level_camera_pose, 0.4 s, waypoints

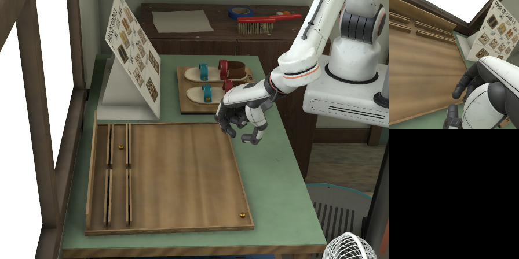R 153 838 1270, 3 100 6, -80 -1 60, 4, tips 24 48 155, 26 85 157, 9 62 105, -14 57 94, -30 56 84. Base. Camera 923, 2 54 84, 100 -4 0
R538710567503600506420499560004t500500500i500500500m500500500r500500500l500500500 B500500500

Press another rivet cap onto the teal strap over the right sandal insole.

R540711527487599490439500579004i500500499r500500501l500500499
